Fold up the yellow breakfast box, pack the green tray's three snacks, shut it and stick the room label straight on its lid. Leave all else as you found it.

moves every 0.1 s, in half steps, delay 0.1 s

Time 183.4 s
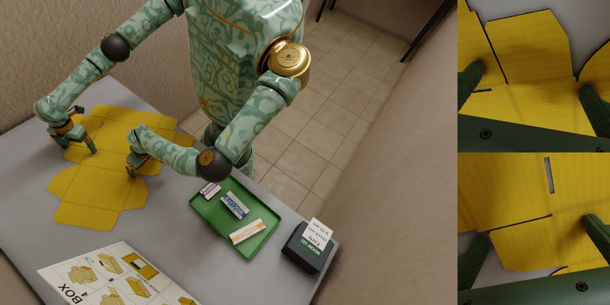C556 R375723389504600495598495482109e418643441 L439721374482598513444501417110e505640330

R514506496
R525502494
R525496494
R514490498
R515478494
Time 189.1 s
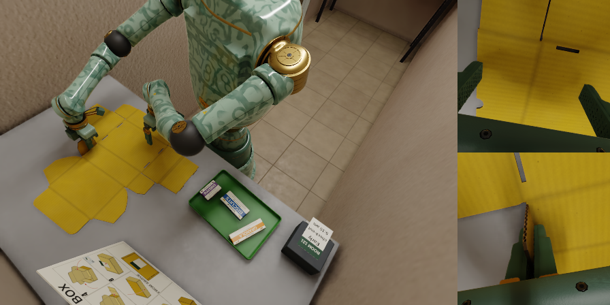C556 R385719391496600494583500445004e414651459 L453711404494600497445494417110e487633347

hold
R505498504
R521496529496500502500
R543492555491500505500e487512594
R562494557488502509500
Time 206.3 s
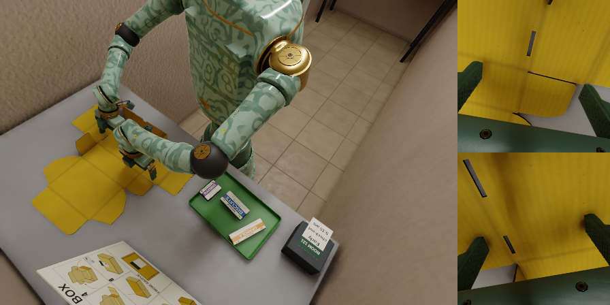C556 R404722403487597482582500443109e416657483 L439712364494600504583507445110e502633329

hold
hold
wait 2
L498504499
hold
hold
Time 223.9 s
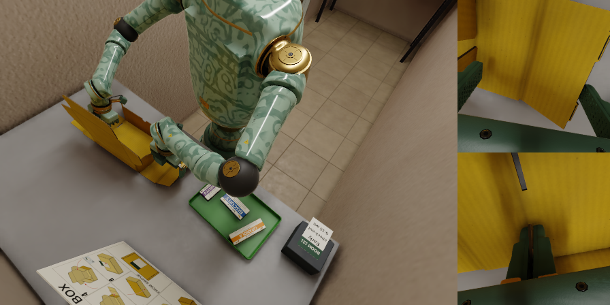C556 R396722409488598482583500444002e414655488 L467709365492600505583509444110e520629316

L520552485510500513500
L498528499512500514500
L479498511510500516500
L476470514511500519500
L481454511512500517500e521482486
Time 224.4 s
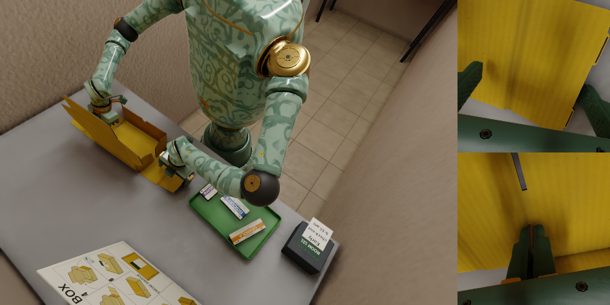C556 R396722409488598482583500444002e414655488 L470719363481597513581523446110e532636314

L475448516509500512500
L463456524
L443470537503500502500
L433478544503500505500
L444468535
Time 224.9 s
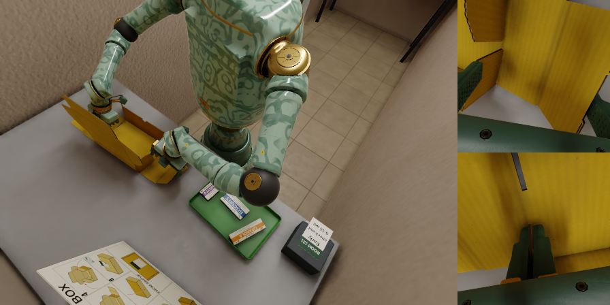C556 R396722409488598482583500444002e414655488 L461707369471594519578535448110e529633314

L462452526500500500500
L470442519498500496500
L468442518498500496465
L461452523498500496500
L455464528498500496500
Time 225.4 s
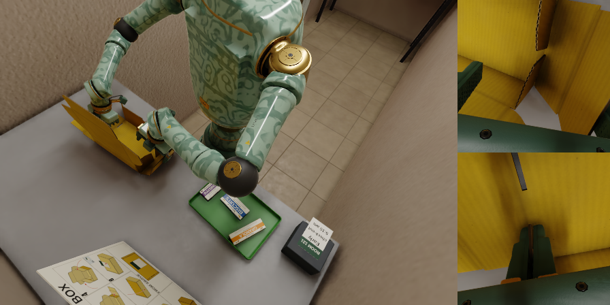C556 R396722409488598482583500444002e414655488 L451695377471594519578535448098e517628316

L450480532500500500500
L450494532
L451510530
L455522528
L464534523502500501500
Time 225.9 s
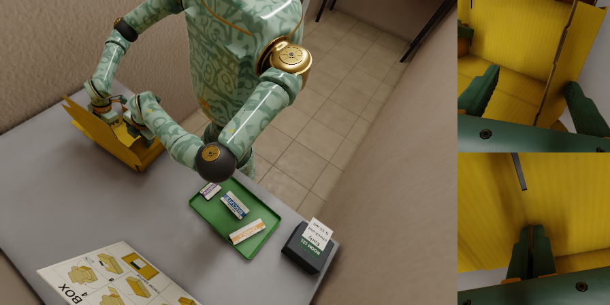C556 R396722409488598482583500444002e414655488 L439691384472594518578534448075e504626324

L477538513502500501460
L498532499500500500460
L514520488497500498460
L521514483495500491475
L521512483491500485500
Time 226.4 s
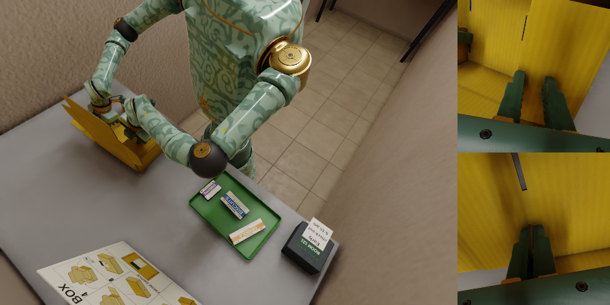C556 R396722409488598482583500444002e414655488 L435697387473594518578533447020e501630328

L511508489
hold
L501504496
L501504496498500499490
L500504497
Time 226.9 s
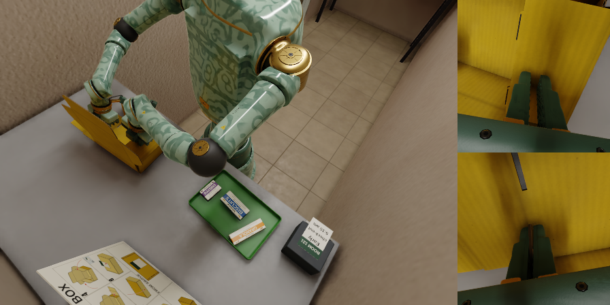C556 R396722409488598482583500444002e414655488 L438699385478597514580526446009e500628328

L500504497498500496500
L505506494491500485500
L510508490483500474500
L514506488479500468500
L517504485478500467500
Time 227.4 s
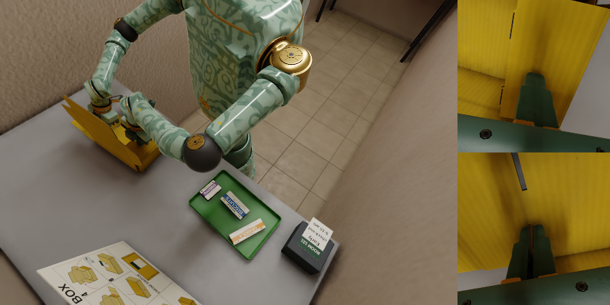C556 R396722409488598482583500444002e414655488 L439699384485598510582518445000e496626331

L520500485478500467500
L517496485479500471540
L510498490486500482540
L502500494495500493540
L500502497498500499540
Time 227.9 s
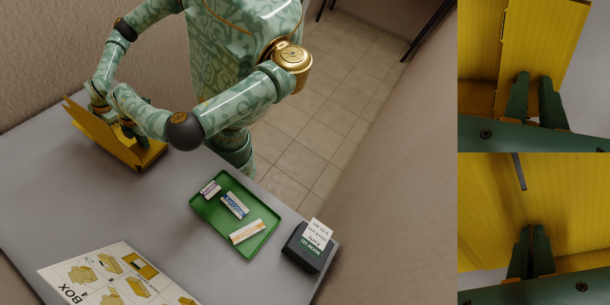C556 R396722409488598482583500444002e414655488 L444699381513599491582484445028e487620340

L498502499500500500540
L497502500
hold
hold
L498506499500500503500
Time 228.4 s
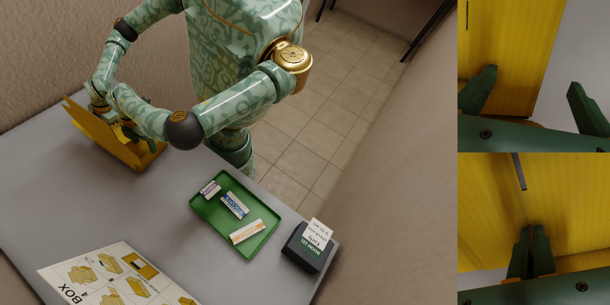C556 R396722409488598482583500444002e414655488 L444699381514599490582483445080e487620340

L503534492501500511500
L510562487503500522494
L505570491499502530500
L496562499493502528494
L495554503492502519500
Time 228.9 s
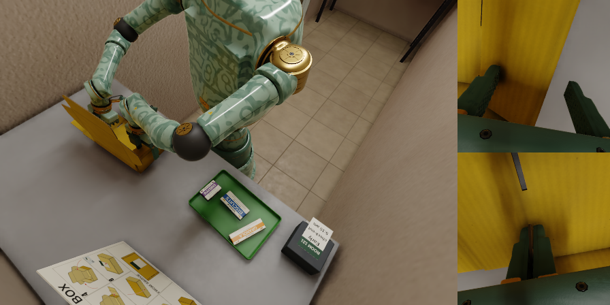C556 R396722409488598482583500444002e414655488 L445707380502600491583493445074e492626336

L498550503493500509494
L502540494495500503500
L505528491497500500494
L509516489
L509506492500500500494
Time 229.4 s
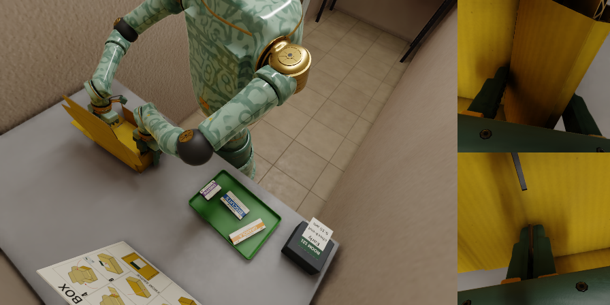C556 R396722409488598482583500444002e414655488 L445720380490598486583500444056e493634338

L505502494
L502502497500500500494
hold
L500500497500500497494
hold
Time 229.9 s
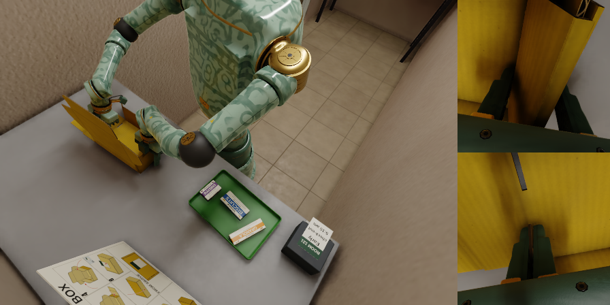C556 R396722409488598482583500444002e414655488 L446720379489598486583501444044e494634337

L498500499500500500494
hold
L500502497500500500494
hold
L498500499498500499494
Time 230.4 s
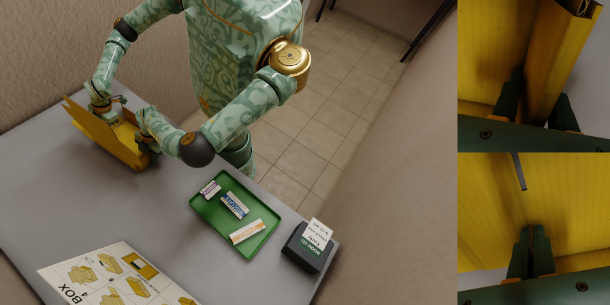C556 R396722409488598482583500444002e414655488 L446720379490598486583501444027e494634337

hold
L498500499501500498494
hold
L502502497500500500494
hold
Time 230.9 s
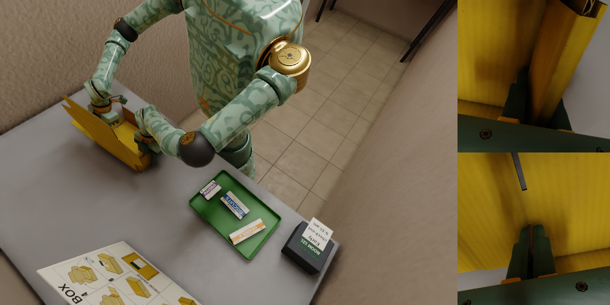C556 R396722409488598482583500444002e414655488 L446720379490599486583501444015e494634337

L500502497498500499497
hold
L498502499500500500497
hold
hold
L500500497493500505500
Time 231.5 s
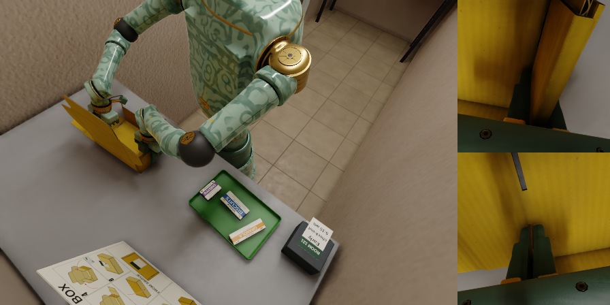C556 R396722409488598482583500444002e414655488 L446720379490598485583500444008e494634337

L500496497487500510500
L500494497482500514500e487488510
L500492497480502515500
L498494496478502515509
R500524503502502501500 L498496496475504519500
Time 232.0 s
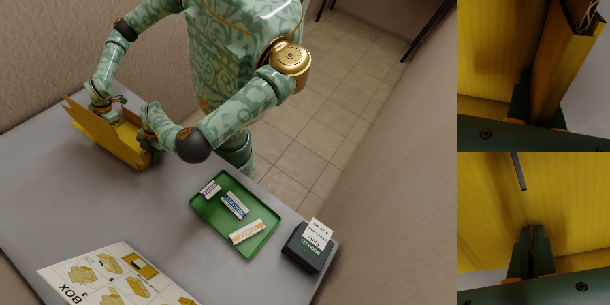C556 R397722409489598482584499445002e414655488 L447720379486596477584499446009e492632339

L497496498475504519500
L500500500482504516500e497516513
L499508502e505528509
L500520503492504507500e512534507
L502528501
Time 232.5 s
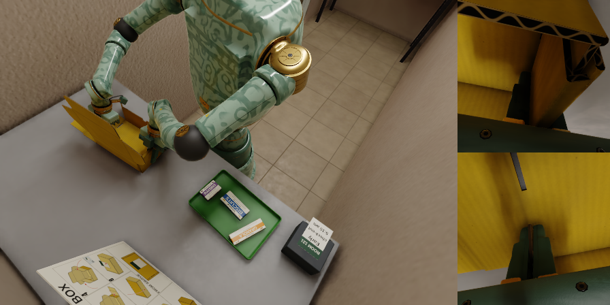C556 R397722409489598482584500445002e414655487 L446719378477590464584500446009e490634342

L502534501
L500534500
L500532500
hold
hold
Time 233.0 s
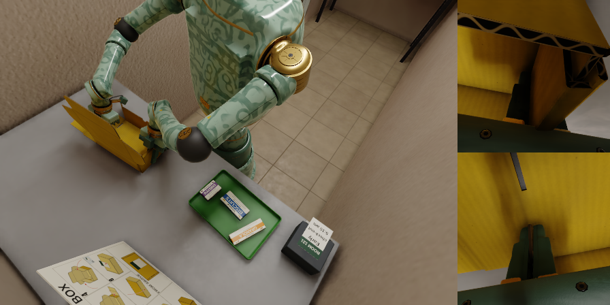C556 R397722409489598482584500445002e414655487 L446720378477591465584500446009e491636342

hold
L501534498
L502538497e511536509
Le514536508
hold
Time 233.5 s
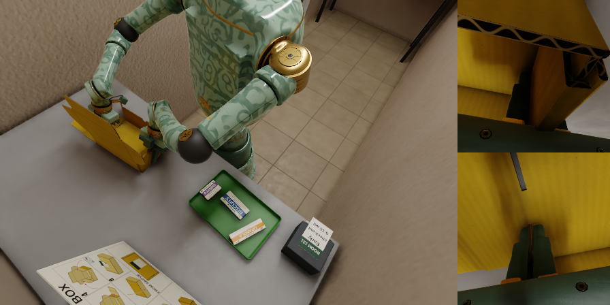C556 R397722409489598482584500445002e414655487 L446720378478591465584500446010e492637342

hold
hold
hold
R500508503502502501516 L501516498491504508506
R501490506503502500500 L502500501
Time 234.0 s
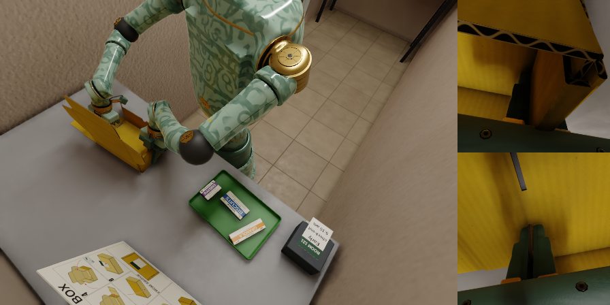C556 R397722409489598482584500445005e414655487 L447720378478591466584500445009e493638341

R505452509504502498500 L500496500
R510414513505502497500 L500496500
R513398516507500495500
R518406516509500495500 L507504495
R545442527509502495500 L531506476497502500500
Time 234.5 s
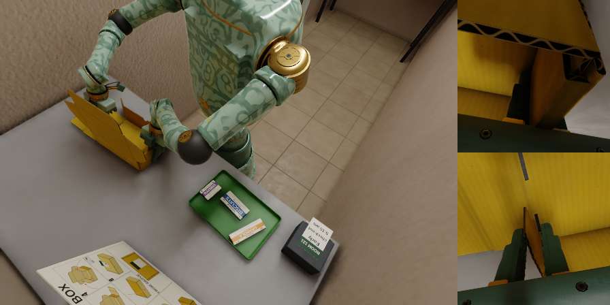C556 R399705412491599486583500444018e410649490 L447719378475590464583501445009e492638341

R577478538509502495500 L560506453496506502500e552514447
R595498544511502493500 L575504440496506502500e572520435
R599502545511502493500 L574506441496506502500e584528442
R599502545509502492500 L544512463e558526469
R597508546509504492500 L515518484
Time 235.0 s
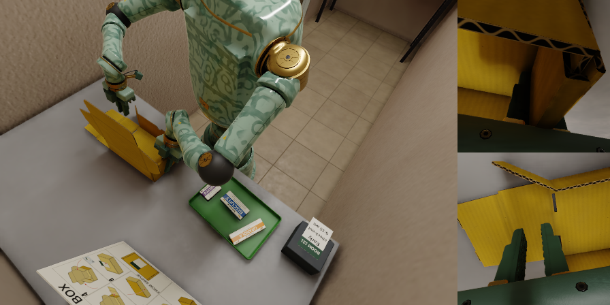C556 R419700421496600495582500443018e409645494 L462719367474590466581501441009e506640329

R585530541508504493500 L505518494
R562554531507502495500
R528576519
R489582511
R449562503501500498500
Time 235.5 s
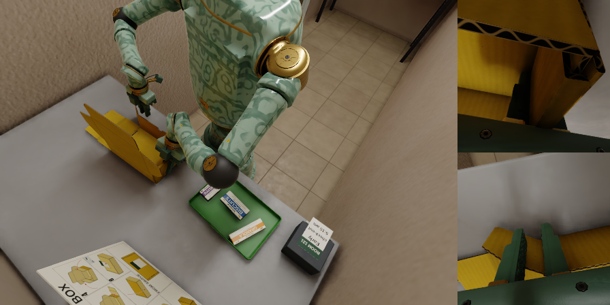C556 R434712430500600500581500441018e413650497 L462719367475591467581501442009e509641327

R422536492
R412514469
R421502448
R455496424 L501514496
R500498413
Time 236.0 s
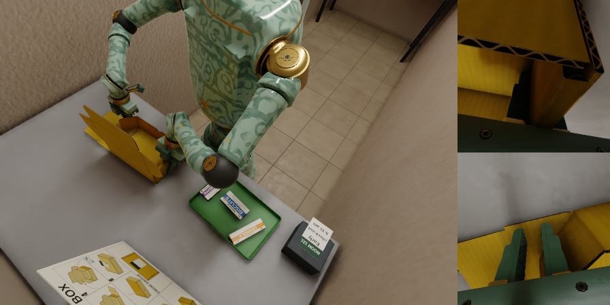C556 R415719422500600500581500441018e413651494 L462719367476591467582501443009e509641327

R546498422
R575498444
R581498478
R574500500
R543500506
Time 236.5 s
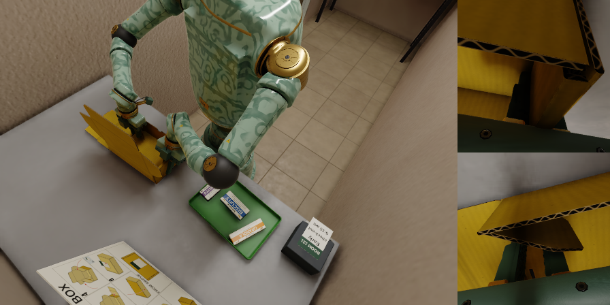C556 R429719409500600500581500441018e414656478 L462719367475591467581501442009e509641327

R512494501
R472468496
R444438494
R429422505
R426426523500500500540
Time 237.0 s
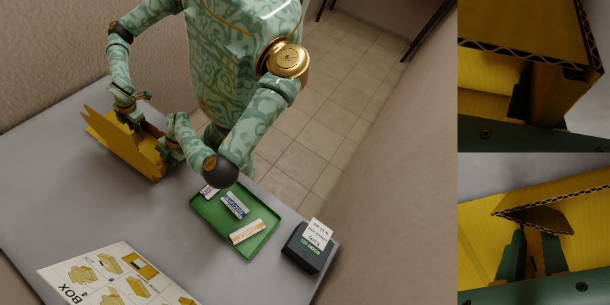C556 R425710409500600500581500441018e412653478 L462719367475591467581501442009e509641327

R421454539500500497540
R416488548498500493540
R412512553496500492540
R418520552495500493540
R447516535495500496519
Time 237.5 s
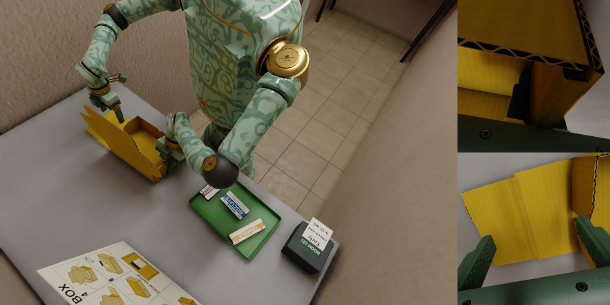C556 R403704420505600497581495441101e407644490 L462719367476591467581501442009e509641327

hold
hold
R502500497502500501500
R501500498
hold
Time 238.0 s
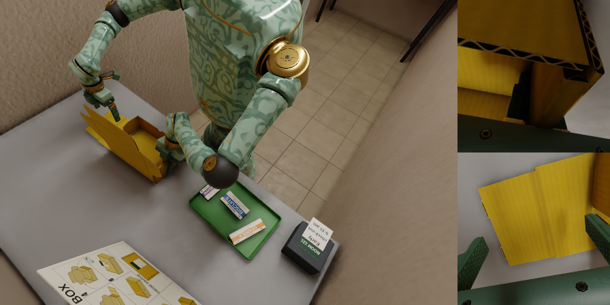C556 R399705423506600496581493441110e408643495 L462719367476591467581501442009e509641327

R498504499
R483530492
R468560485
R464572482500498500500
R471568485
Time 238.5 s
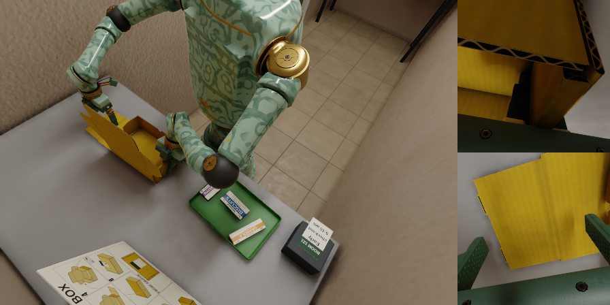C556 R394714421506600496581493442110e409646492 L462719367476591467581501442009e509641327

R483550489
R495532493
R506516492
R513508490
R521506486
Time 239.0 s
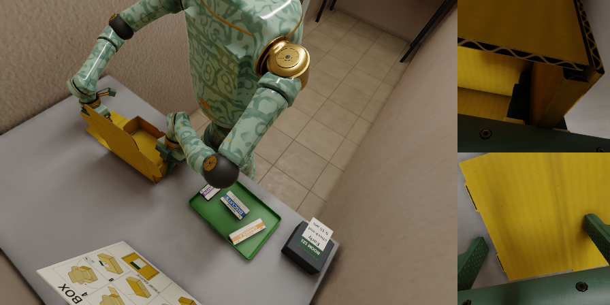C556 R391722419504600497581495442110e411651486 L462719367476591467581501442009e509641327

R525504481
R518504486
R513502490
R513498493
R515488491
R517468488
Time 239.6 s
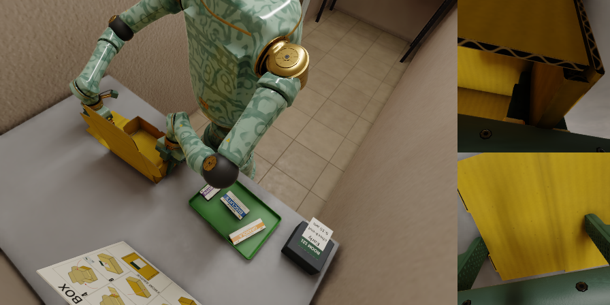C556 R393723417503600498581496442110e411651485 L462719367476591467581500442009e509641327

R524450483
R537442476
R542444472
R523462487
R491484508497500495500
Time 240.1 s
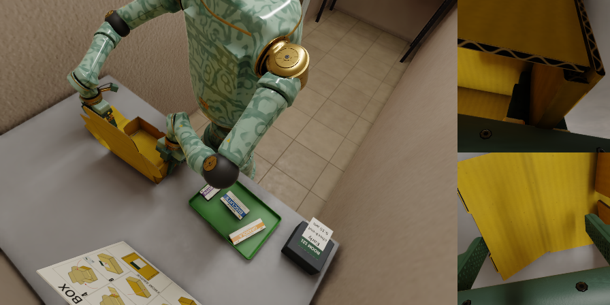C556 R396712415503600497581496442110e409647485 L463720367477592467582500442009e510641327

R472516519495500491500 L498512496
R472542519491500485500
R475556519490500484500
R479554517490500487500
R499530502490500487500
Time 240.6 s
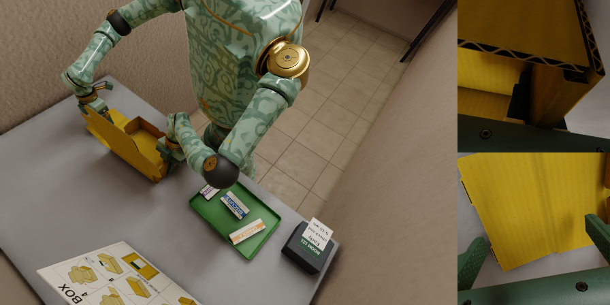C556 R393714417511599493581487442110e410649488 L463720367476591467581500441009e510641327

R518502486488500486500
R522472482488500483500
R518454486488500483500
R525448484491500488500
R534452476
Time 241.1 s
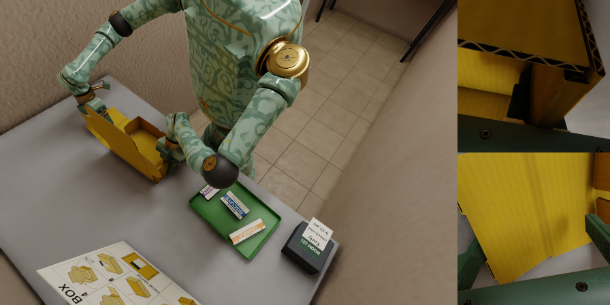C556 R394716417524595483578470444110e411649490 L463720367476591467581500441009e509641327

R551468464497498495500
R564478454495498493500
R555470459498500496500
R537452473502500501500e494492485
R529442479502500504500
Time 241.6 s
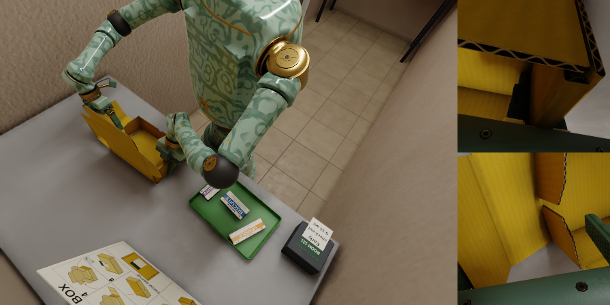C556 R407706407530593479576464446110e410648488 L463720367476591467581500441009e510641327

R529442479502500504465
R533450475502500504500
R538460471
R546478468
R548492464500498497500
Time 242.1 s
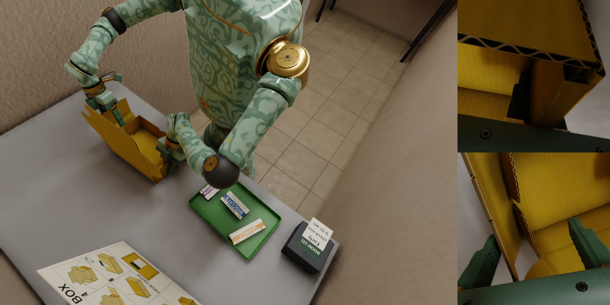C556 R416692401526594480577467445075e407644483 L463720367475591468581501441009e510641327

R547508466
R543518468498500499500
R534532476
R522538485498500499460
R504532498500500500460
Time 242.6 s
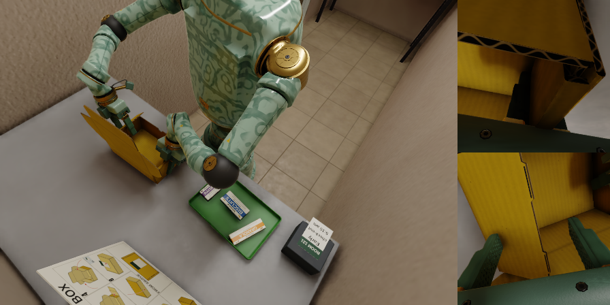C556 R427695393527594480577466445075e409647475 L463720367476591467581500441009e509641327

R487522510503500502460
R480512515507500508472
R476512517510500513500
R483508512507500511500
hold
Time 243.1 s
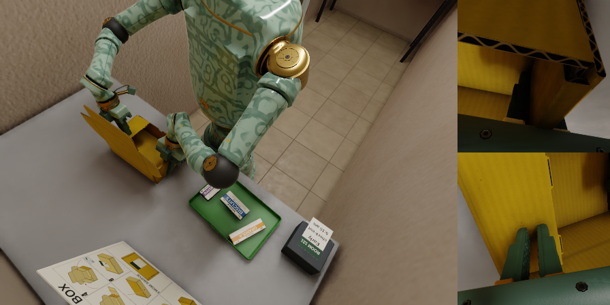C556 R425700395522596484579473444010e409648475 L463720367476591467581500441009e509641327

hold
R499502502500500500490
hold
R497502500503500502500
R493504505510502513500
